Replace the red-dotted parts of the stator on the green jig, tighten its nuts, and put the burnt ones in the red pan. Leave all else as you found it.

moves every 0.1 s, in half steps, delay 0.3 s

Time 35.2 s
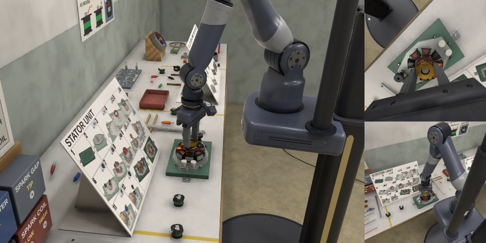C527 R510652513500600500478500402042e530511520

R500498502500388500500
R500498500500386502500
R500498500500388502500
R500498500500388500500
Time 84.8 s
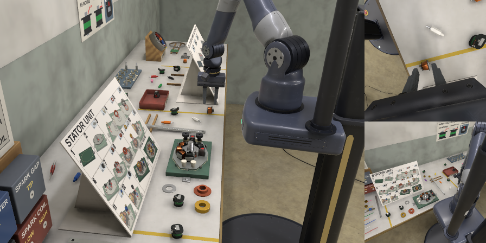C527 R532657602500600500400500508033e545516585

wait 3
R502500499
hold
hold
R502498500
hold
R501506502
R502520507500502500500
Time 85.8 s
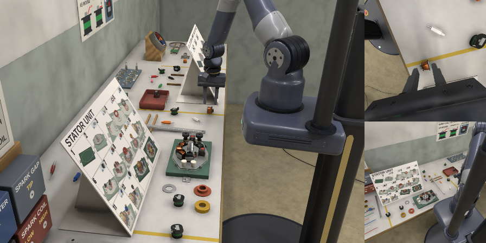C527 R532657602500600500400500509033e546516585

R504528509
R503528505500502500500
R500518502
R500508500
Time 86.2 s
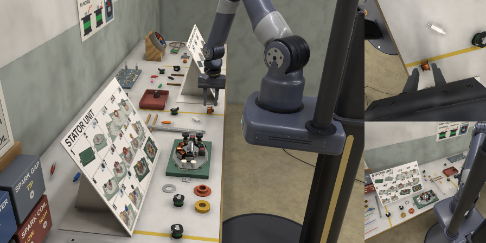C527 R533661603500600500400500509033e544519588

hold
hold
R502498499500500500480
hold
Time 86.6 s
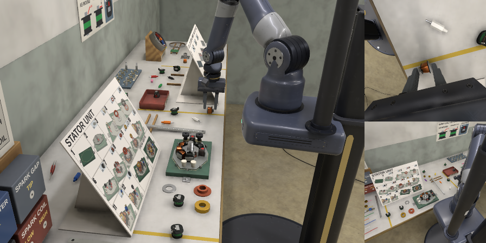C527 R533663603500600500400500510033e543521590

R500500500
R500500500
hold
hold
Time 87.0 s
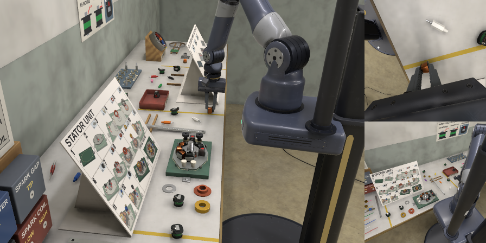C527 R533663603500600500400500510019e543521590

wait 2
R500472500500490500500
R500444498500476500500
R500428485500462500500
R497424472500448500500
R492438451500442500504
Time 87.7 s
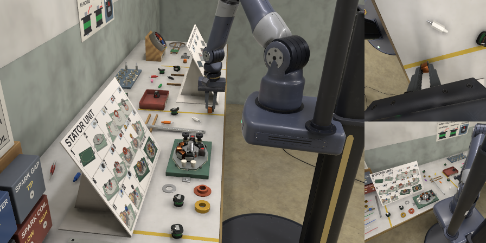C527 R532659603500600500400500504019e546516586

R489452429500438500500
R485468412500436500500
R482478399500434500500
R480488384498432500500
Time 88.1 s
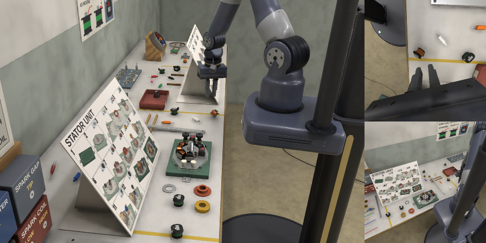C527 R531644593500600500408500460014e551505572

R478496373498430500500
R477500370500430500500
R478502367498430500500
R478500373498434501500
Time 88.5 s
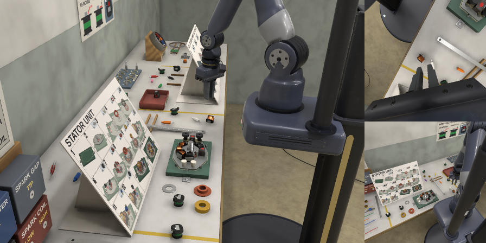C527 R526640569500600501440501420014e549501556

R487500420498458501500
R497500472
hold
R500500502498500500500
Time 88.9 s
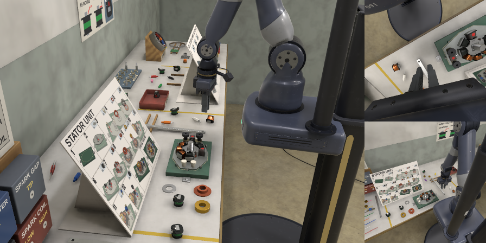C527 R523640545500600501480501402014e546500541

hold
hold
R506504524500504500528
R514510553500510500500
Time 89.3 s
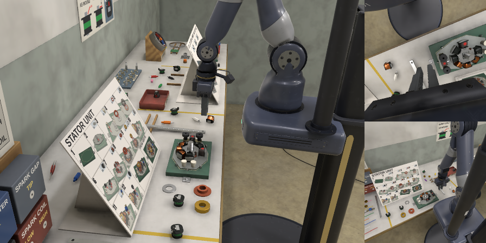C527 R522640544500600500482500402014e545500542

R520516577500516500500
R523518588500518500500
R524518593500518500500
R523520590502516500500
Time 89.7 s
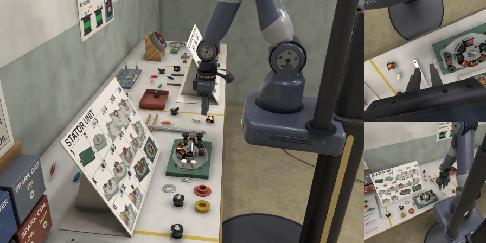C527 R524642552500600500477500403033e544501549

R518524577502514500500
R516530560502510500500
R513538549502506500500
R509542539500504500500
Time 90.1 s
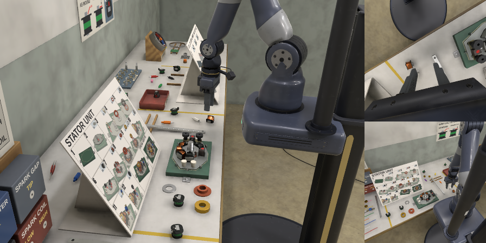C527 R529646571500600500465500406042e544505564

R507540531
R505532520
R504520509502500500500
hold
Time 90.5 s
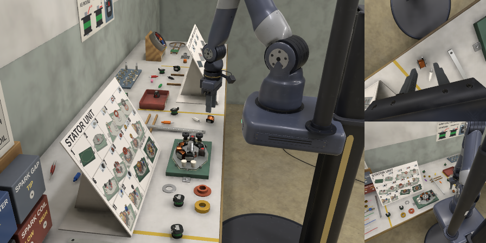C527 R531656581500600499460499408042e540513575

hold
hold
R500514498
R501528496
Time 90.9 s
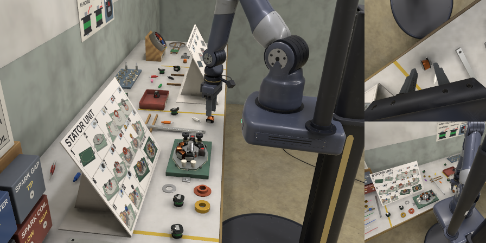C527 R532658583500600500460500408042e538515577

R501532496500498500500
R500528498
R500526500
R502524500
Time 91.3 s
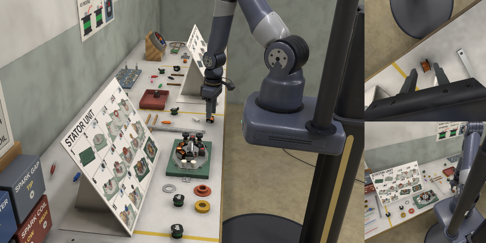C527 R532663582500600500461500408042e534520580

R502516500
hold
hold
R500500498500500500485
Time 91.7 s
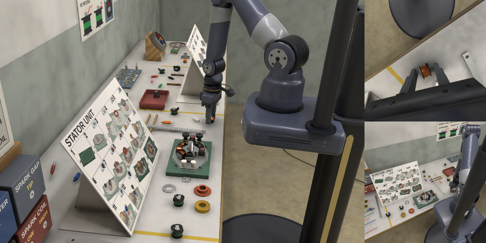C527 R532668582500600500461500408042e531525583

hold
hold
R500500500
hold
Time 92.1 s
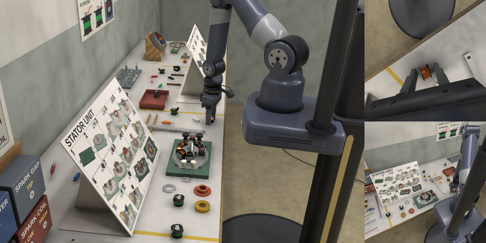C527 R532668582500600500461500408031e531525583

hold
hold
hold
R500500502
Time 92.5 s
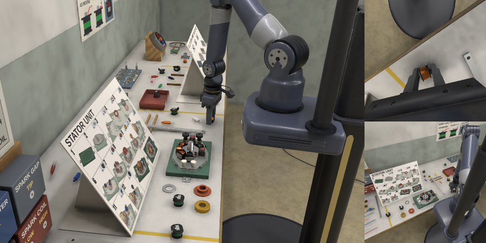C527 R532668582500600500461500408030e531525583

hold
hold
hold
R500490500
R500484498
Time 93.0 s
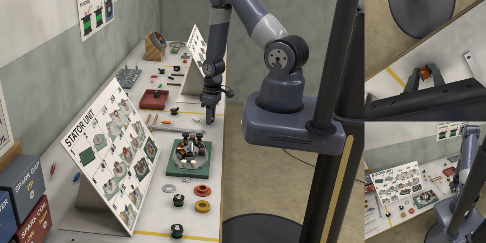C527 R532668582500600500461500408030e531525583

R502488499
hold
R500498500
hold
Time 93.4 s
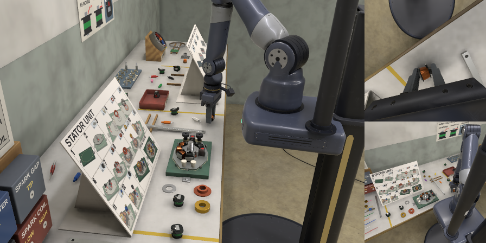C527 R532666582500600500461500408030e532523582

R500496500500502500500
R501480502500506500500
R501464504500514500500
R501462511500538500500
R501466519500560500500
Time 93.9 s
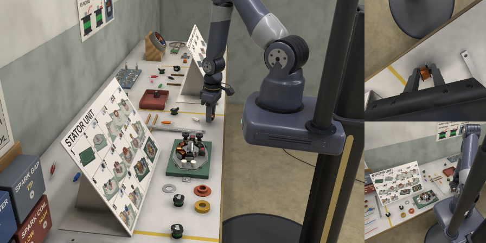C527 R531663582500600500458500409030e534521581

R502474525500572500500
R501480527500580500500
R499482527500582500500
R500482525498582500500
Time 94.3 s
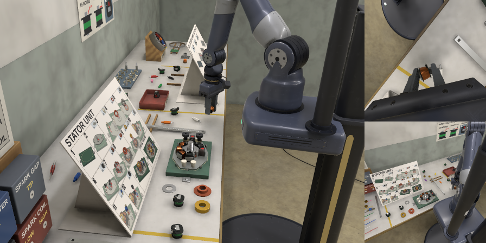C527 R532657587500600500421500438030e540514578

R502484523494582499500
R503486521490580500500
R504486517483580502500
R503486513478580505500
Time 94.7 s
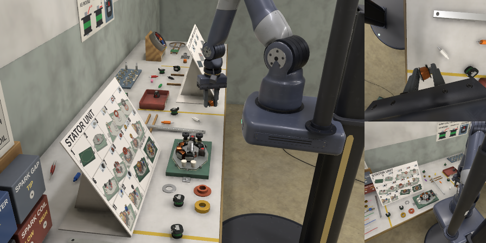C527 R532653592500600497400500496030e545512579

R501488511472576512500
R500490510470572519500
R500494508467570527500
R498496510466566535500
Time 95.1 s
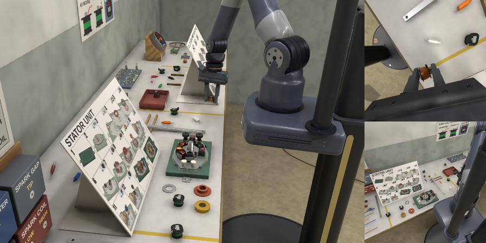C527 R532651595491598484412500548030e552512584

R497498512468560546500
R497500512468558552500
R497504512473552559500
R497506514478546564500
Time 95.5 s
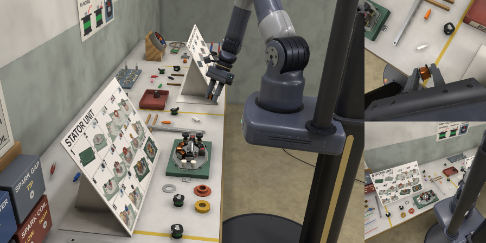C527 R532650596456586473446500584030e563517597

R500508516485544568500
R504510517489544569500
R504516516494540566500
R505522512499534560500
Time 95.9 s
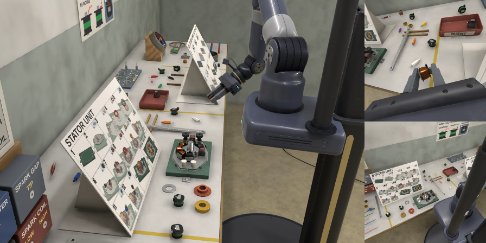C527 R531652599411544487485499599030e580538616

R505530505501524546500
R503534503501512529500
R500534500501506519500
R500530498
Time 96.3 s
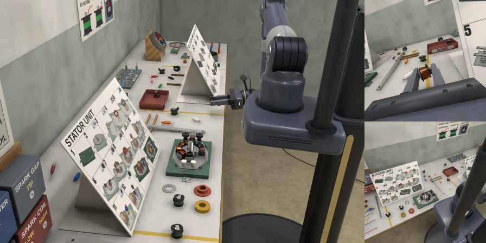C527 R532657602400507507507500600030e593571627

R500518498500500502500
hold
R499500498500500500500
hold
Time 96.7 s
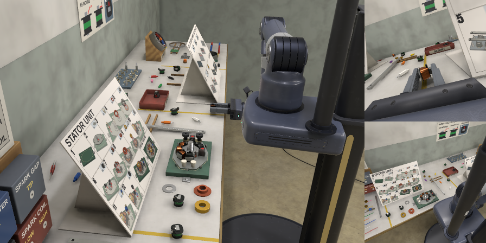C527 R532663602400500509509500600030e593583628

hold
R500498500
hold
R500502500
R500508500
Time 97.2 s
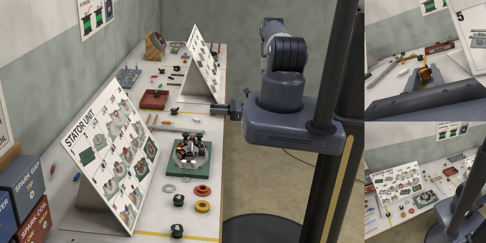C527 R532663602400500509509500600030e593583628

R500510500
R499508498
R499508498
R500508498
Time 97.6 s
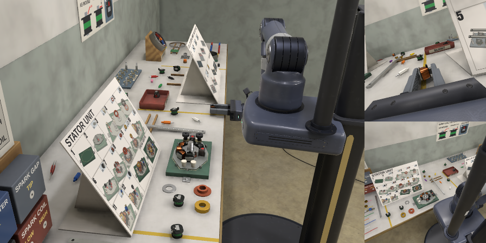C527 R532664602400500509509500600030e593585628

R500500498
hold
R500498500
hold
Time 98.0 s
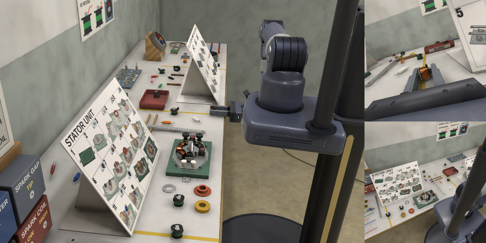C527 R532665602400500509509500600030e593586627

hold
hold
R499500498500500500515
R499500498500500500512
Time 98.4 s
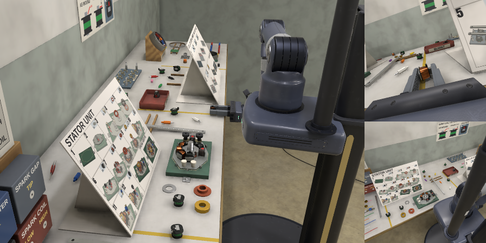C527 R532664602400500509509500600030e593585628

hold
R500498500
hold
hold
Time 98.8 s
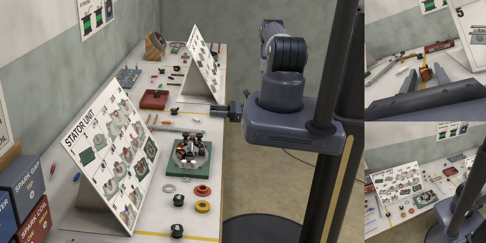C527 R532665602400500509509500600045e593585628

hold
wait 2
R500482498500500498500
R500462498500500494500
R499456498500496485500
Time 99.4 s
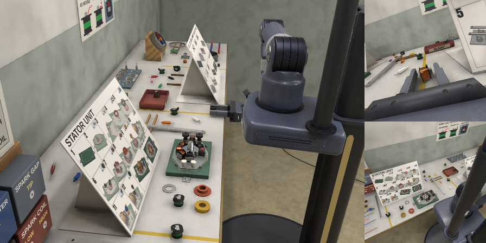C527 R532664602400500509509500600042e593585628

R497458495498492475500
R496466493498484460500
R496474491499478446500
R497484489503474439500
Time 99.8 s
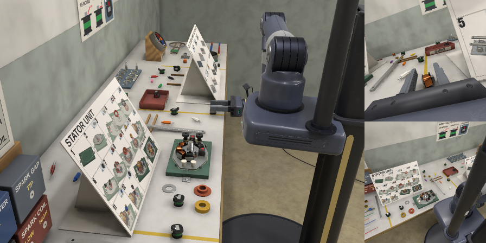C527 R532657602401508507507500600042e592570627

R499490487503474437500
R500494490508474436500
R502496490510476436500
R504500493512482435500
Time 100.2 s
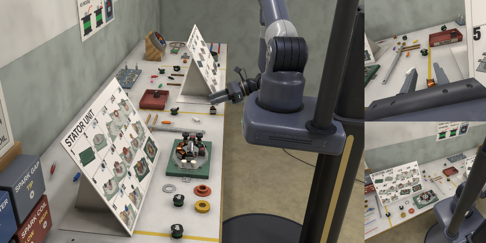C527 R531652600413548491490500599042e581537616

R507502498514488435500
R506504501514496446500
R505508503510506459500
R505510503507510463500
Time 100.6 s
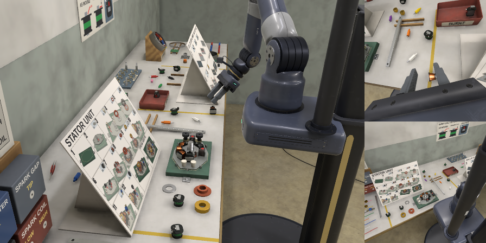C527 R533652598448584485474501596042e564517597

R505510503507512465483
R505512505505516470500
R505514505505518472500
R505514505504518474500
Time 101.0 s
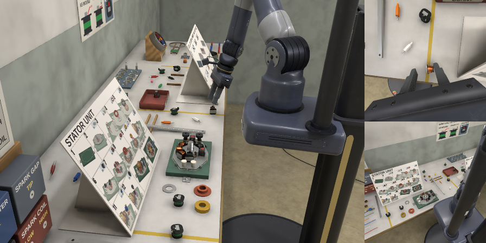C527 R534654600479598495478500598037e555513588

R505516503503516478500
R505518503502512484500
R504514501
R502504499
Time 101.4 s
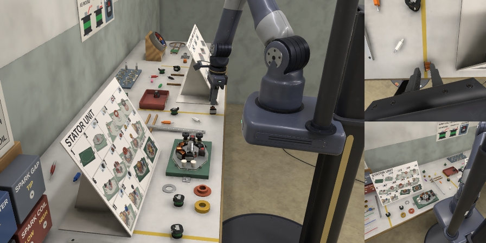C527 R534657601496600500490500600025e548515586

hold
hold
hold
hold
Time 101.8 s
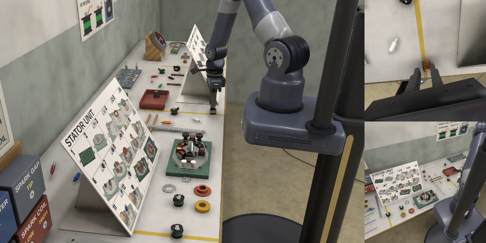C527 R535659601500600500493500600025e546517587

hold
R503502503500502500500
R507502506500504500500
R507504506500504500500
R503508503
R500512502
R500512500
